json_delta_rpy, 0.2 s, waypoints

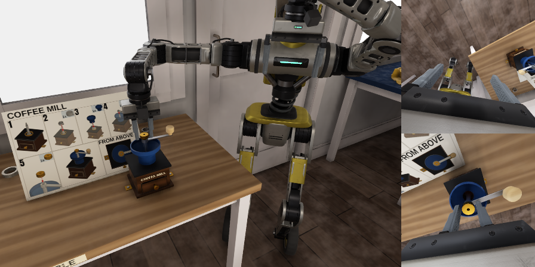R 418 -447 200, 0 0 -100, -55 83 0, 35. L 403 -26 441, 0 0 -100, 0 -100 0, 110. Base. Camera 1094 -90 637, -84 -20 -50, -24 97 0

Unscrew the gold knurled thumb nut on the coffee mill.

{"right": {"position": {"x": -0.2, "y": 0.3, "z": -0.4}, "rotation": {"roll": 0.0, "pitch": 0.0, "yaw": -2.8}}, "left": {"position": {"x": 0.0, "y": 0.0, "z": 0.4}}, "base": {"forward": -0.2, "left": 0.0, "turn_left": 0.0}}
